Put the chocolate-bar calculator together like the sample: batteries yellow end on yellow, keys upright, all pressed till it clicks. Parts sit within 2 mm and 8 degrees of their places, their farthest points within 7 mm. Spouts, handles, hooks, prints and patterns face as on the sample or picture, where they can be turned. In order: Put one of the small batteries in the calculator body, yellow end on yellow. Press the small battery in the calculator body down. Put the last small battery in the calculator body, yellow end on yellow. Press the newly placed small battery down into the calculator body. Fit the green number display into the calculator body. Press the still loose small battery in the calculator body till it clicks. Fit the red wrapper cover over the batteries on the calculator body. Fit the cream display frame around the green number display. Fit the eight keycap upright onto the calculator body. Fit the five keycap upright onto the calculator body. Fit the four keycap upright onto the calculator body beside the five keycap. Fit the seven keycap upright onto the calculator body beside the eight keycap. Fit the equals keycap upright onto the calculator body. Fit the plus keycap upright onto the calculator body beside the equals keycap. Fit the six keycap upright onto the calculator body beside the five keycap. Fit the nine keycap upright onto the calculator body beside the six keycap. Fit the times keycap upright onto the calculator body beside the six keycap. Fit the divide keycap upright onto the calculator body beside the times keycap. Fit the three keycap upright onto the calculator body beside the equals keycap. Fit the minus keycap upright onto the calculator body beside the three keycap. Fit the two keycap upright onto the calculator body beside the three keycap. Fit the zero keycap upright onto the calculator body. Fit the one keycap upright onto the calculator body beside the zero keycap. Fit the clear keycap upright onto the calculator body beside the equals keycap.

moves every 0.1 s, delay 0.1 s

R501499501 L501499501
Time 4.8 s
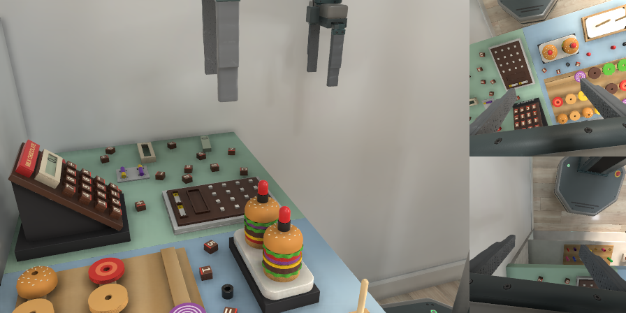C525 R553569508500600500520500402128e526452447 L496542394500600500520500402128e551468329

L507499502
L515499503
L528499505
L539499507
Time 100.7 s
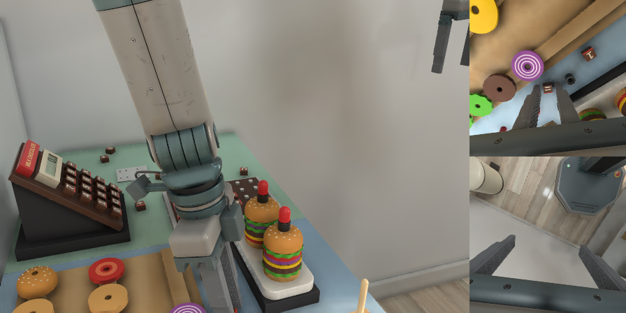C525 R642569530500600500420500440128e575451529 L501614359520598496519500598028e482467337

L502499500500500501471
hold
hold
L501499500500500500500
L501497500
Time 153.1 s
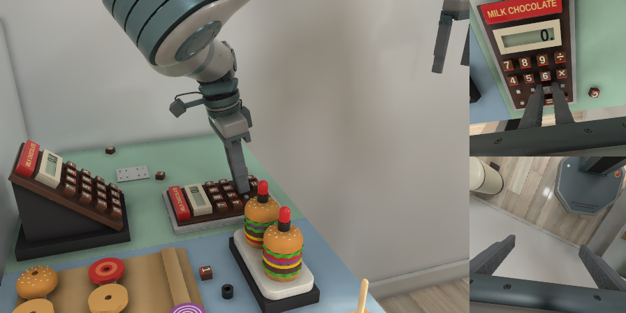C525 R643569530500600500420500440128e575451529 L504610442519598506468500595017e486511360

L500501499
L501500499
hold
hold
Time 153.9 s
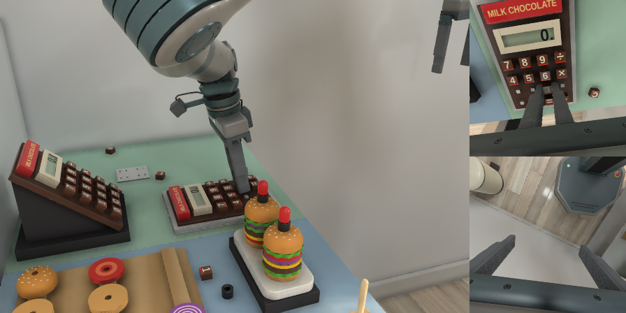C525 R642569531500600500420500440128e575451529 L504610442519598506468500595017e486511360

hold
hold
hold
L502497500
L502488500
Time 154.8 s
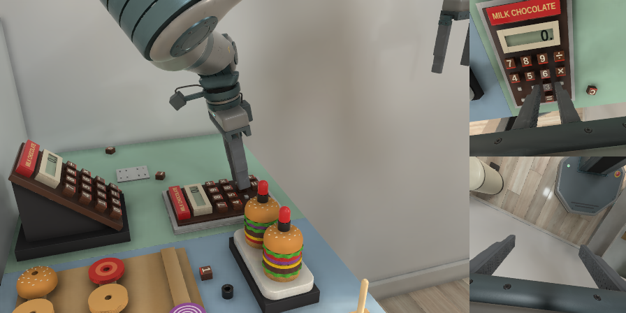C525 R642569530500600500420500440128e575451529 L503606443518598506469500595029e485509360

L450488523499514506500
L444493526499516507500
L442497528499516507500
L442499528499516507500
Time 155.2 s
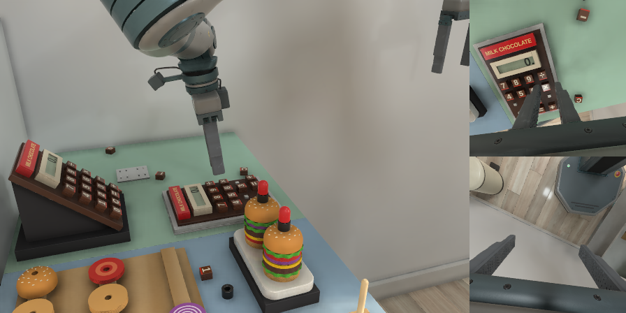C525 R642569531500600500420500440128e575451529 L489602449513599503483500598029e482508366

L442502528500516507500
L442507527500517507500
L445513526500516508500
L456519521501514507500
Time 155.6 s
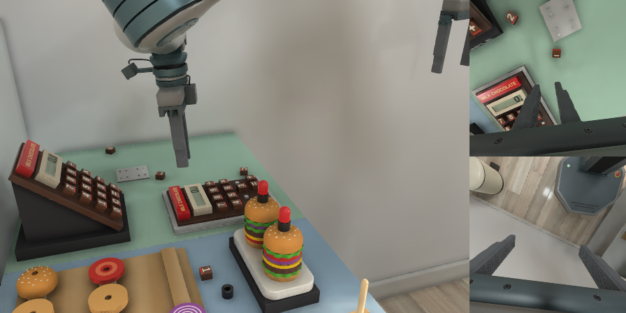C525 R642569531500600500420500440128e575451529 L470603457507600500500500600029e480510377

L469524515501511506500
L483524508501508504500
L492522504
L499514501
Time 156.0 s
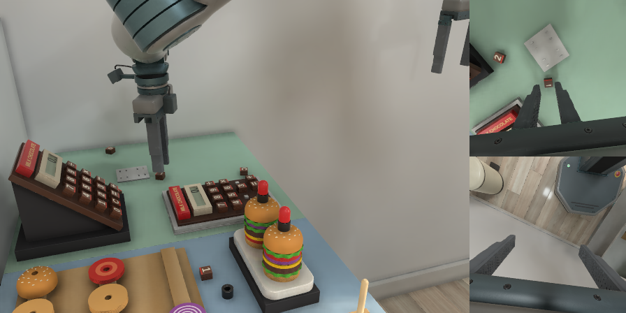C525 R642569531500600500420500440128e575451529 L458610463501600500514500599029e480513385

hold
hold
L501500500
hold
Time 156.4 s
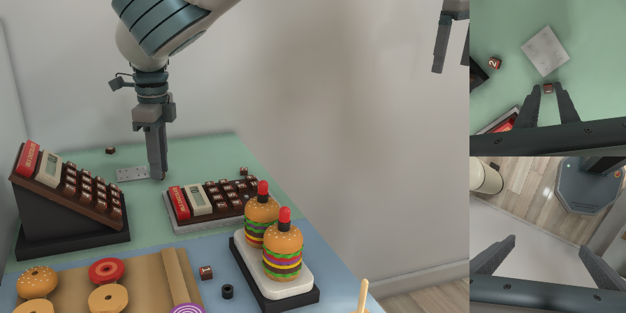C525 R642569530500600500420500440128e575451529 L457614463500600500516500599029e481515387

hold
L501498500500500501471
hold
hold
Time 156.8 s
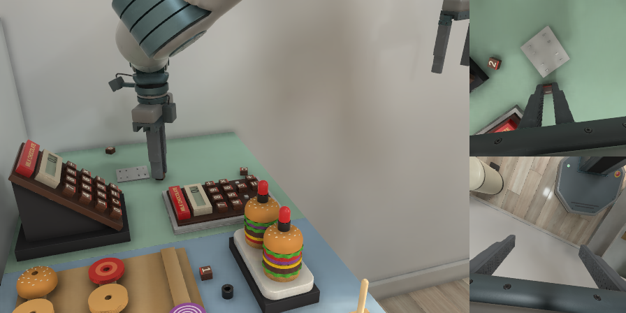C525 R642569531500600500420500440128e575451529 L457614463500600500516500599017e481515387

hold
L502498499
L502490499
L502482499500502500500
L506476498499514500500
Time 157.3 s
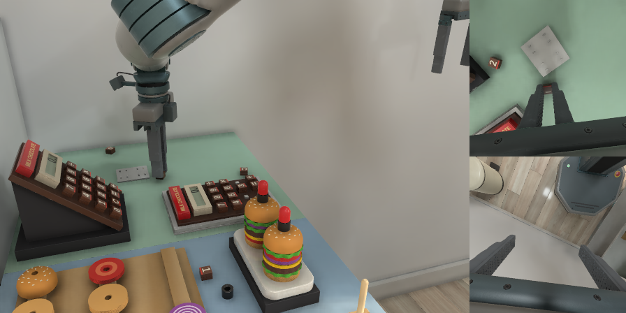C525 R642569531500600500420500440128e575451529 L457613463499600500516500599016e481515386

L513475496499528500500
L521479494499542500500
L529483491500551499500
L533487489500556499500
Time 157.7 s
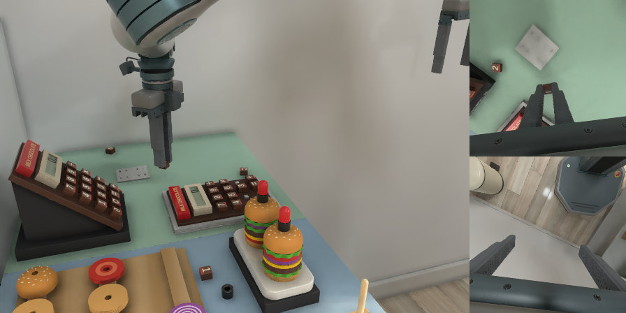C525 R642569531500600500420500440128e575451529 L461606462499600500545501590016e478511384

L536490488500558499500
L537492488499558500500
L537494488499558500500
L538495488499558500500e495489495
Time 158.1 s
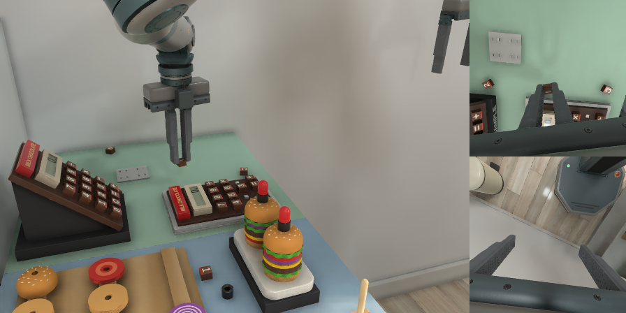C525 R642569530500600500420500440128e575451529 L472603458499600500589501546016e477506379

L538496488499558499500
L538497487500558499500
L538498488500558499500
L538499487500558499500
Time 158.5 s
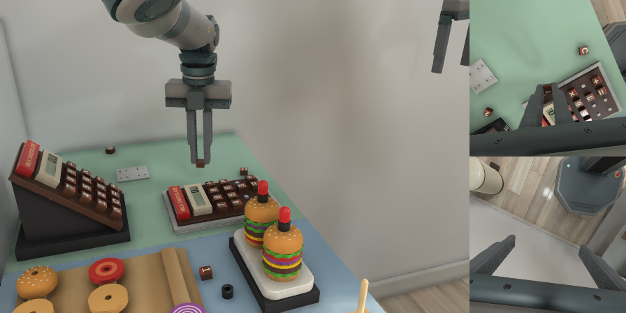C525 R642569531500600500420500440128e575451529 L483602455499600500599501485016e476503377

L538499488499558500500
L537501488499559500500
L536503489499557500500
L531506490499551499500
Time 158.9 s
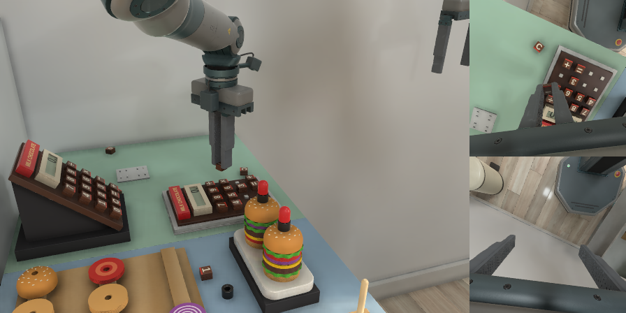C525 R642569530500600500420500440128e575451529 L495602452499600500570501429016e475502376

L523508493500541499500
L515507495500527499500
hold
hold
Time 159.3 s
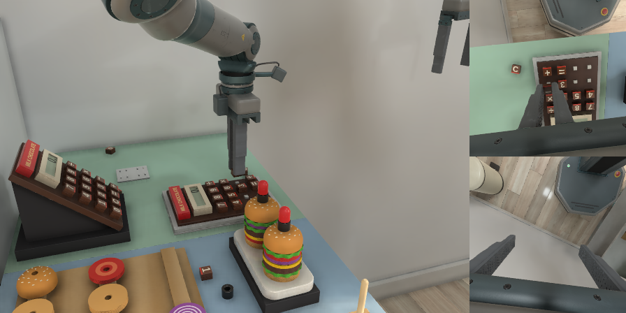C525 R642569531500600500420500440128e575451529 L502605450500600500534500406016e475503377

hold
hold
hold
L501505500
L501511500
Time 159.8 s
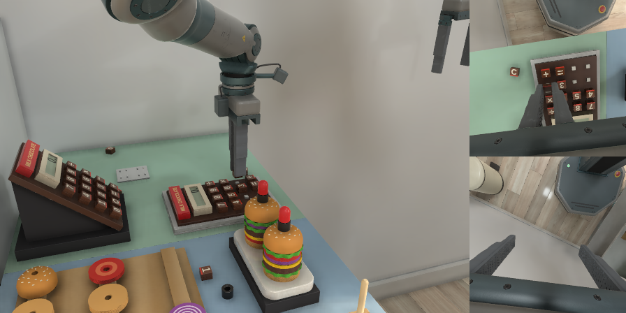C525 R642569531500600500420500440128e575451529 L502605450500600500532500405016e475503377

L501516499
L501518500500500501500e502507507
L501519500
L501517500
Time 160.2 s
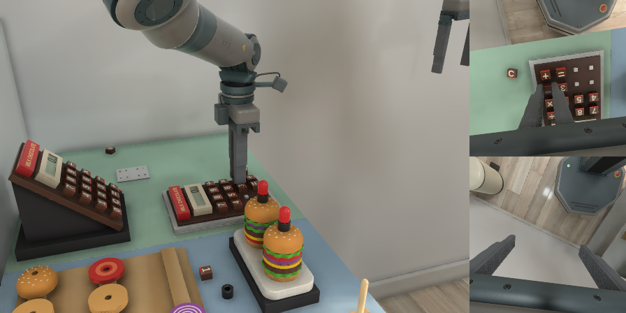C525 R642569530500600500420500440128e575451529 L502610449500600500532500405016e476505378

L501508500
L501501500
L501499500
hold
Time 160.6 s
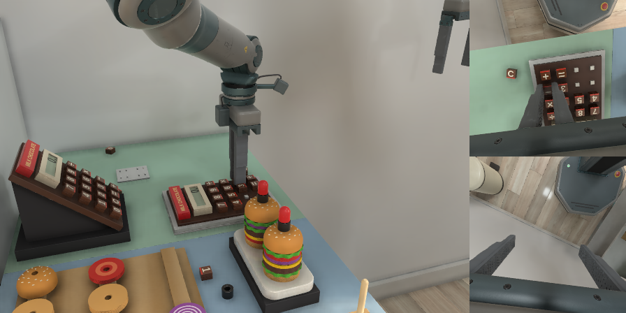C525 R643569530500600500420500440128e575451528 L502610449499600500532500405016e476505379

hold
L501499500
hold
hold
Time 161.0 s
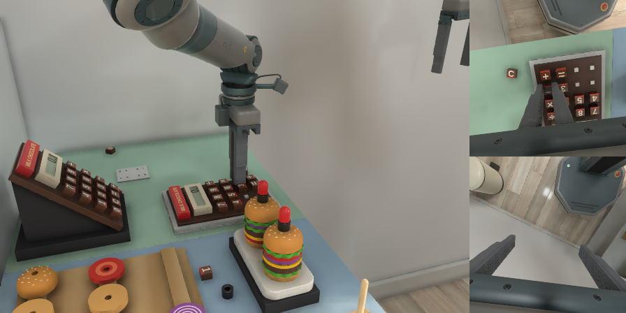C525 R642569531500600500420500440128e575451528 L502610450499600500532500405016e476505379

L501499500500500500510
L501499500500500500504
L502497498
L502489499
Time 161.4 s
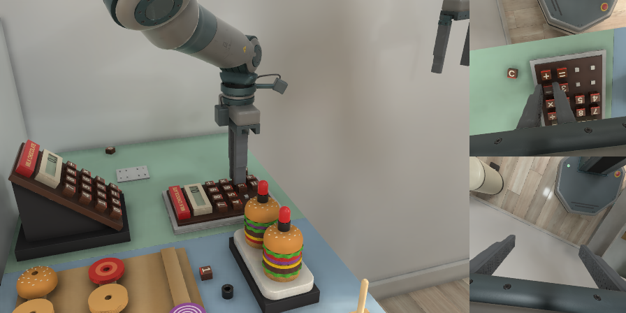C525 R642569531500600500420500440128e575451529 L502610450499600500532500405020e476505379

L500479500500502500500
L488471504500508500500
L474467508500515500500
L455472513500522500500
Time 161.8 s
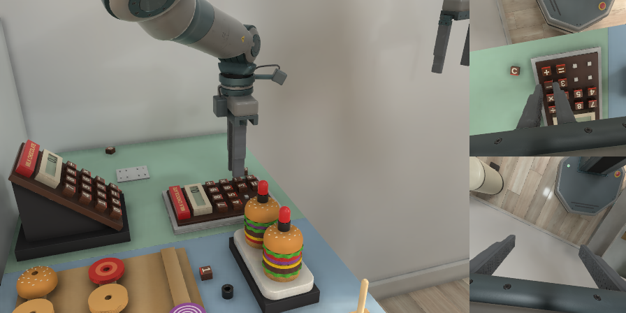C525 R642569530500600500420500440128e575451529 L500604450499600500528500404020e475502378

L441478516500526500500
L432485516500529500500
L428489512500530500500
L426491504500530500500
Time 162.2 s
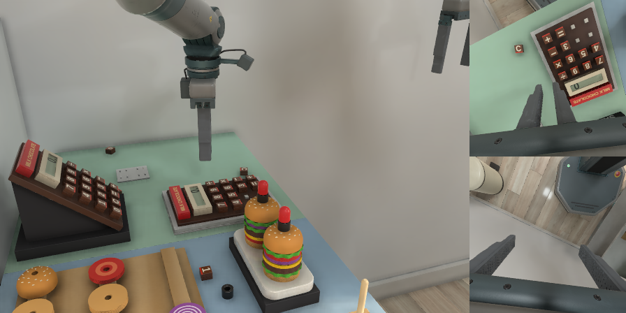C525 R642569531500600500420500440128e575451529 L482598454499600500501500400020e471494378

L426491496500530500500
L427492485500530500500
L429494477500530501500
L432504472500531501500
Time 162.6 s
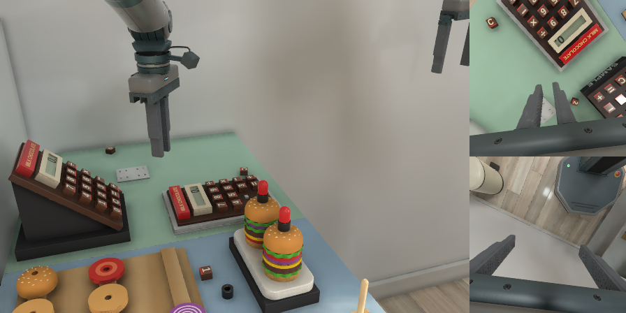C525 R642569531500600500420500440128e575451529 L458595452500600500469500405020e469489378

L439515472500530501500
L454526478500527501500
L471531485500522501500
L487525492500514501500
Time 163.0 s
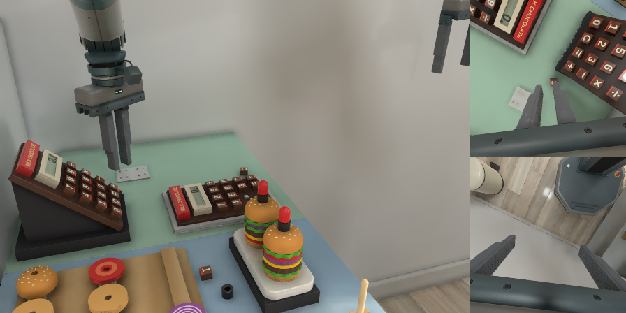C525 R642569530500600500420500440128e575451529 L440600444500600500441500419020e469488377

hold
L499505498500503501500
hold
hold
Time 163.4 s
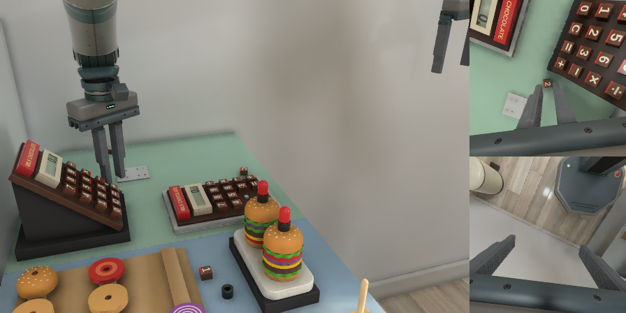C525 R642569531500600500420500440128e575451529 L437606443500600500434500425020e470491379

hold
L502504501500500500508
L502509501
L502514501
L502515500
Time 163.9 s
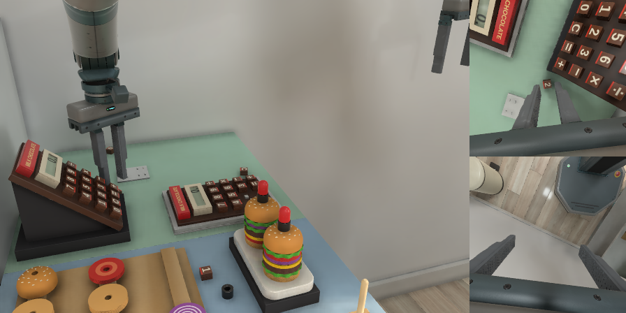C525 R642569530500600500420500440128e575451529 L437607443500600500434500425028e470492379

L502515500
L501513500
L502509500
hold
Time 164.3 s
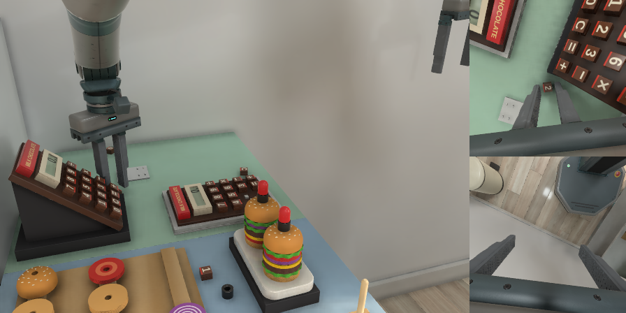C525 R642569531500600500420500440128e575451529 L438612443500600500434500425028e471495382

hold
hold
L501499500
hold
L501499500500501500471
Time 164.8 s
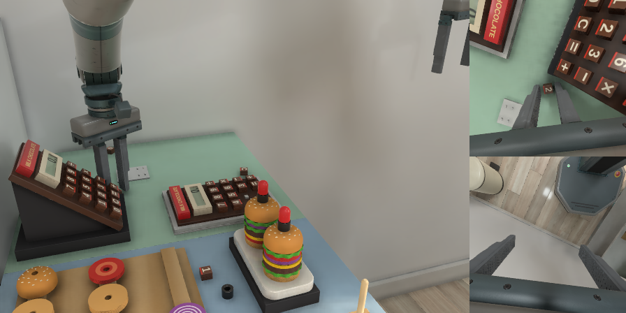C525 R642569530500600500420500440128e575451529 L438614443500600500434500425028e471496382

hold
hold
hold
L501497500
L501490500
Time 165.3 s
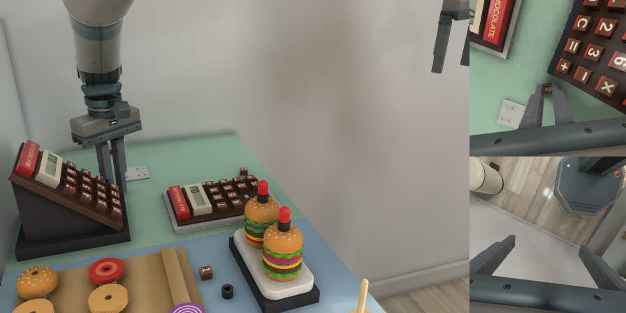C525 R642569530500600500420500440128e575451529 L438614443500600500433500426016e471496382

L501479500
L502464499500503500500
L506452499500506500500
L518445497500509500500e494468478
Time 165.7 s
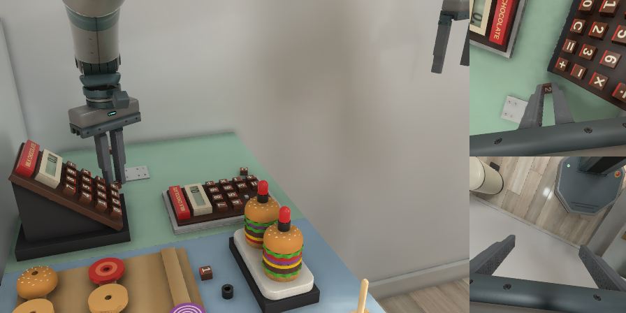C525 R642569531500600500420500440128e575451529 L438607443500600500432500427016e470493380

L532446495500511500500
L549457493500513500500
L562471491500513499500
L570487490499513499500
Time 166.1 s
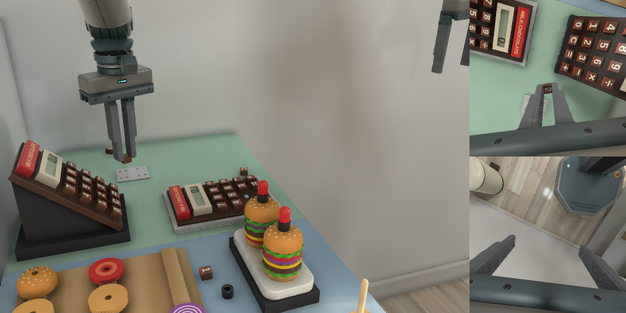C525 R642569530500600500420500440128e575451529 L447592442499600500424499435016e469483372

L573498489499513499500
L574506489500513499500
L575511489500513499500
L575514489500513499500
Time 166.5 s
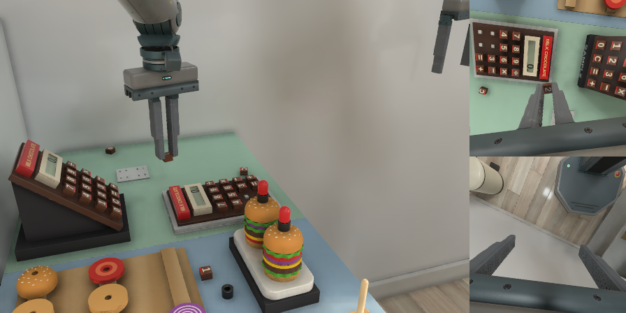C525 R642569530500600500420500440128e575451529 L470591439499600500415499447016e471481366

L574517490500513500500
L573520490500513500500
L570522490500513500500
L558525492500511499500
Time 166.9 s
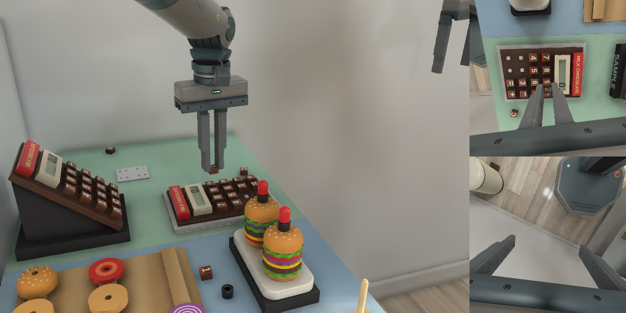C525 R642569530500600500420500440128e575451529 L492597437499600500409499459016e472486366

L544525494500509499500e504523513
L527518496
L514510498500503500500
hold
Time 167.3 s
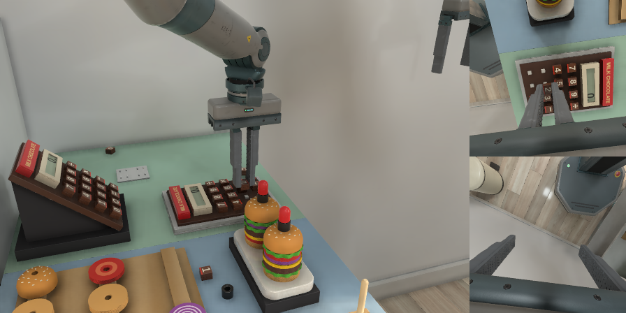C525 R642569531500600500420500440128e575451529 L506604435500600500405500468016e473494369

hold
hold
hold
L502505500
L502511500
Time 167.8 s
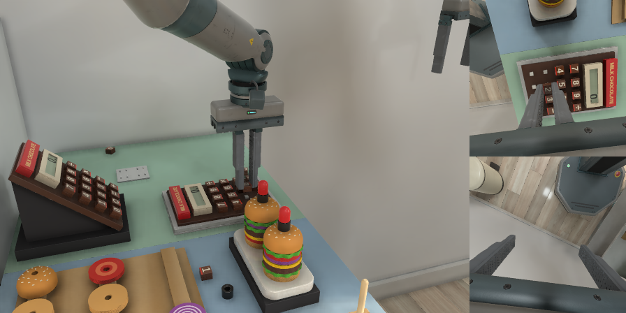C525 R642569530500600500420500440128e575451529 L506605435500600500405500469016e474494370

L502516500501500500500
L501518500
L501519500
L501517500
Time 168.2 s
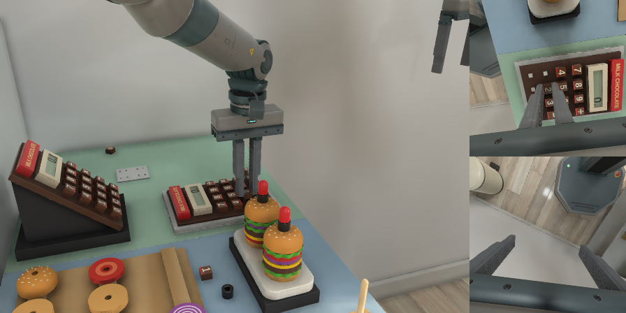C525 R642569531500600500420500440128e575451529 L506610435500600500405500468016e474497371

L502508499
L502501499
L503499499
hold
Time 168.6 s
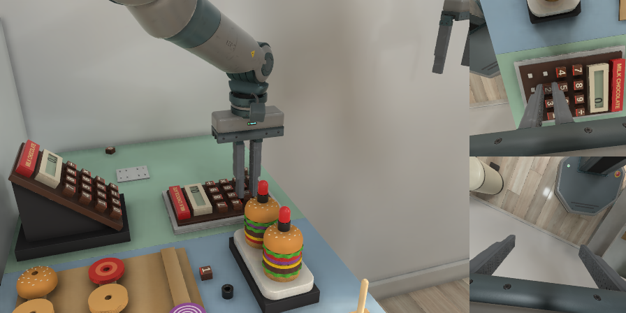C525 R643569530500600500420500440128e575451528 L506610435499600501405500469016e474497371

hold
hold
hold
hold
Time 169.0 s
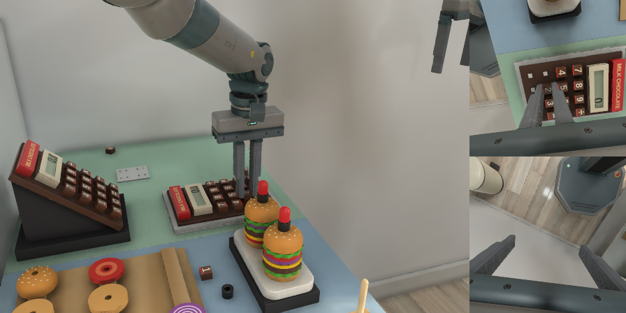C525 R642569530500600500420500440128e575451529 L507610435499600501405500468016e474497371

hold
L502498500500501500510
L502498500500501500504
hold
hold
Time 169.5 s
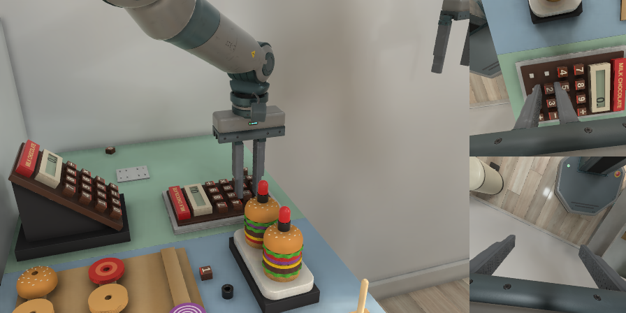C525 R642569531500600500420500440128e575451529 L507610435500600501405500469020e475497371

L500498500
L500490500
L499480501500499500500
L490471509502495501500
